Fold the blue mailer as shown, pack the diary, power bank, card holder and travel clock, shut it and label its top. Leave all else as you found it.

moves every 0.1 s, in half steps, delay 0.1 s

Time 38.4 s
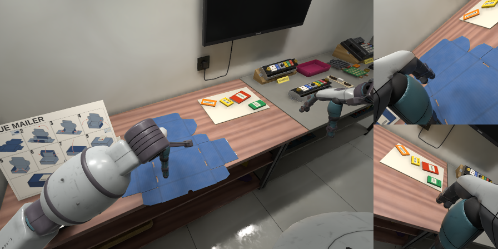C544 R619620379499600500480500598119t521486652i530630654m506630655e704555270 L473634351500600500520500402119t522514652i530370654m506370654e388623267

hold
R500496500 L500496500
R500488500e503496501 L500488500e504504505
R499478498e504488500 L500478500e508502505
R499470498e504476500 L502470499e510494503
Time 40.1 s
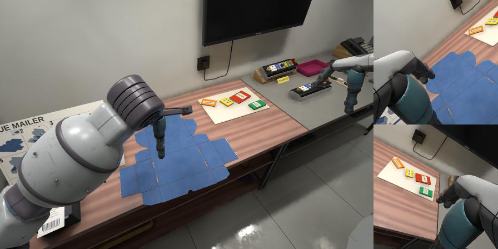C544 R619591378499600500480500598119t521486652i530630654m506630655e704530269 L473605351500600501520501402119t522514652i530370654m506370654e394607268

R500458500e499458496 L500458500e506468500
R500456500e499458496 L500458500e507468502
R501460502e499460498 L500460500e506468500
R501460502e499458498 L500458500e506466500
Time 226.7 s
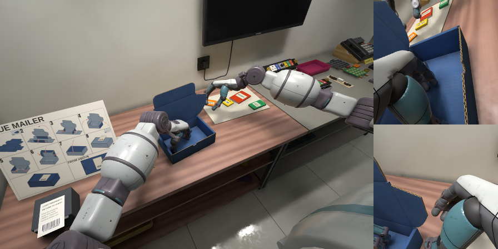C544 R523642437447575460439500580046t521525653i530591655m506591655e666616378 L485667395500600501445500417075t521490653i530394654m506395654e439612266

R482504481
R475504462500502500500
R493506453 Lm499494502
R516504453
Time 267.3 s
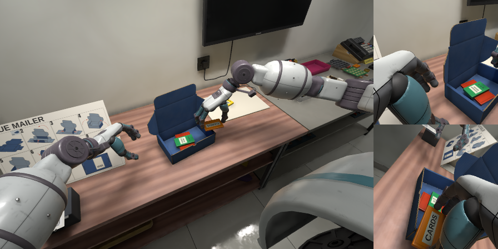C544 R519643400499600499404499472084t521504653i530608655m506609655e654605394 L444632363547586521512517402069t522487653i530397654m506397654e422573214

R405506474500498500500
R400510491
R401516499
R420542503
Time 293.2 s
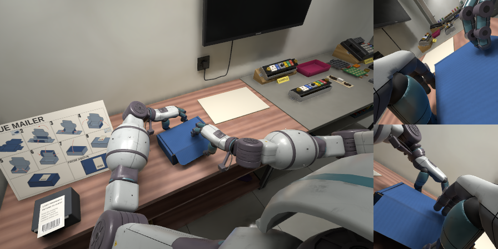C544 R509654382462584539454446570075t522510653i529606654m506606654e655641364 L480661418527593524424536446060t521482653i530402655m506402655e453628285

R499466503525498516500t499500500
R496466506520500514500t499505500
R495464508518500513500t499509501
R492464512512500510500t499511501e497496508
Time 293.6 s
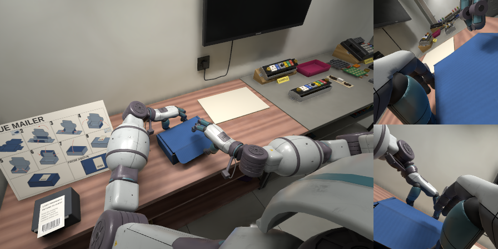C544 R509647382453571552460430560085t521500653i529606654m506606654e659642361 L480661418527593524424536446060t521482653i529402655m506402655e453627285

R489466517t500513501 Lt501500500
R486474525494500496500t500515501
R482482531482500487500t501514500
R478486532474500482500t500513500e460476541
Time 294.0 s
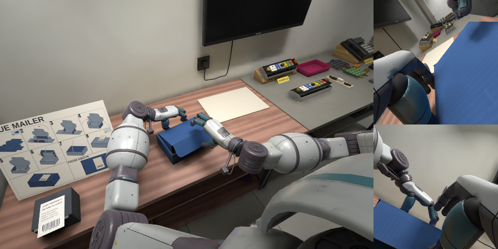C544 R507640386453571552461430560078t521507653i529606654m506606654e655639366 L480661418527593524424536446060t521482653i529402655m506402655e453628285

R478490532471500481500e455472545
R480494531475502484500e459474539
R482500531478502487500t501506500 Lt502500500
R482500531480500486500
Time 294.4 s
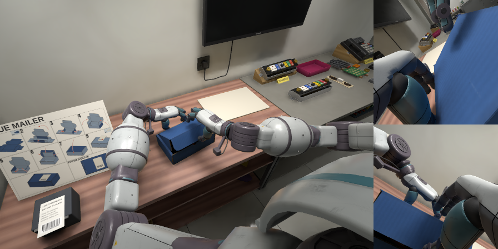C544 R503640391462584538454447571072t521513653i529606654m506606654e648635372 L480661418527593524424536446060t521482653i529402655m506402655e453628285

R483502528482500487500t501504500
R487498518489500493500 Li502500500
R495498508t501503500
Rt501502500
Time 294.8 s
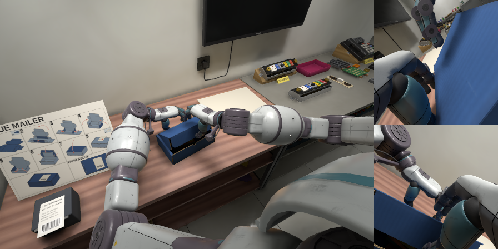C544 R500641395469591527450460577072t521513653i529606654m506606654e642632377 L480661418527593524424536446060t522482653i529402655m506402655e453627285

hold
Rt500502500
R499500503499500498500t500502500
R496504506493500494500t500501500
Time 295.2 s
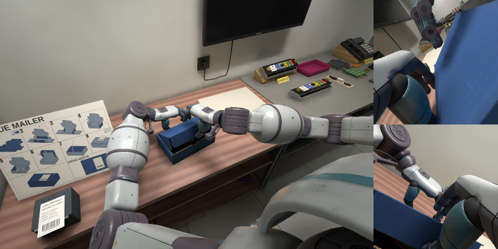C544 R500641395470591527449461577073t522512653i529606654m506606654e642632377 L480661418527593524424536446060t522482653i530402655m506402655e453628285

R493506509486500492500 Lt500501501
R492508512483500489500
R493510511483500489500t500502500e479484517
R493512509483500489500
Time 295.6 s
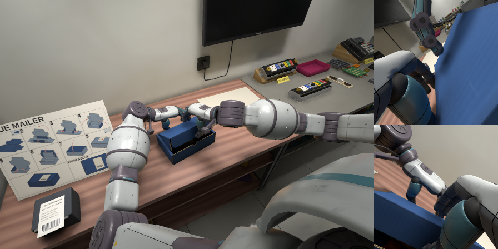C544 R500642396476596517447472580075t522510653i529606654m506606654e639630379 L480661418527593524424536446061t521484654i530402655m506402655e453628285

R495512508483500489500 Lt501499500
R496512506483500489500
R498514505486502490500t500503500 Lt501498499i500500501
R499516503497500497500
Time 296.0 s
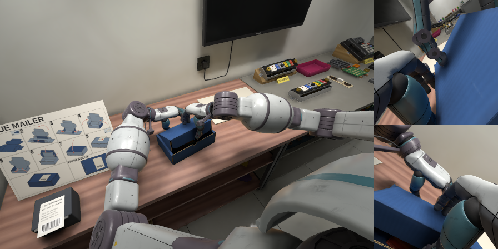C544 R499645397484599504445488583077t521509653i529606654m506607654e634628381 L480661418527593524424536446061t522483654i530402655m506402655e453627285

R501520497t500502500i500501500m500500501
R504514494499500498500m500500501
R502508495495502493500t500501500i500503500m500500501
R502506493491502488500t500501500i500504500m500500501 Li501501499
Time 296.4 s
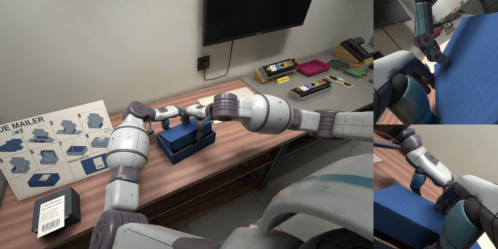C544 R500647396485599506445486583082t522507653i530607654m506611654e635628381 L480661418527593524424536446060t522482653i530401655m506402655e453628285

R503506492489500487500t500501500
R505508492489500489500t500499501i500505500m499499501
R503512492490502491500 Lt500501500
R503516492t500499501i501504501m499497501
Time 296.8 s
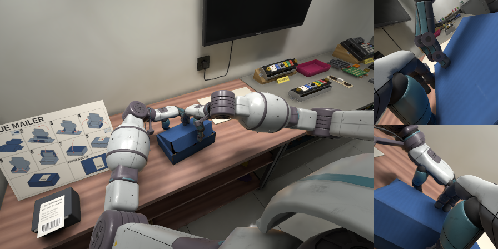C544 R501646394492600503445493583095t521501653i530614654m506618654e631627382 L480661418527593524424536446059t522482653i530402654m506402655e453628285

R502518495t500500501i501504500
R503520497t501500500m499498500
R504516499t500507500i500495500m500497500
Re500496504
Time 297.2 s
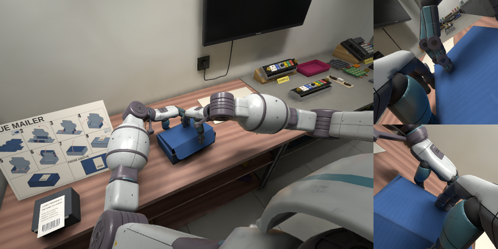C544 R501649393493600502445494583098t521500653i530617655m506619654e631628381 L480661418527593524424536446060t521482653i530402654m506402655e453628285

R500506500495500498500
Rt500506500i500496500
R500506500m500496501
R503502497m500495501 Lt500501501
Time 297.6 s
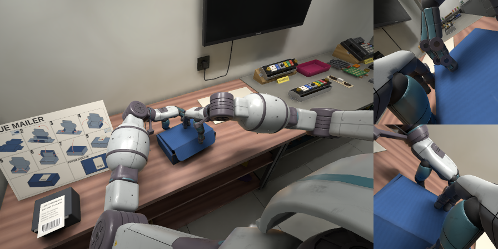C544 R501649393493600502445495583093t521502653i530611655m506620654e631627382 L480661418527593524424536446060t521482653i530402654m506402655e453628285

R507492491t500507501i500497500
R511486483500500500500m500494500
R516490479512500510500t500505500i500497500m500495500 Li501500500
R519500476523500521500t500505500i500496500m500496500
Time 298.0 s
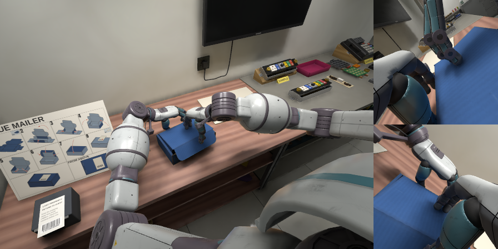C544 R503647391490599505445490583083t522508654i530608655m506614654e634628381 L480661418527593524424536446061t521483654i530402654m506402655e453628285

R520506473529500525500t500496499i499500500m500499500 Lt500499500
R514504480522500519500t500498500i500499500m500497500
Rt500500499m500495500 Lt501499499
Rt500503500 Lt501499499
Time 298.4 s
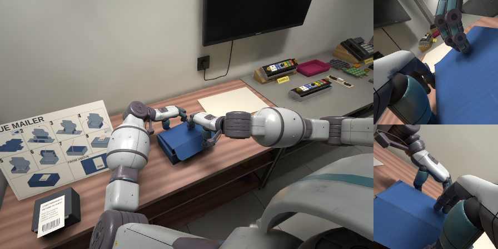C544 R506647387477595520448471580080t522508653i530607655m506611654e643633376 L481661418527593524424536446060t521483654i530402654m506402655e453628285

Ri500499500m500495500 Lt501499499
Rt500513500i500491500m500496500 Li500500501
Rt500509500i500493500m500498500
R501500497503500503500t500499500i500501500 L500500500t500501500i499501500
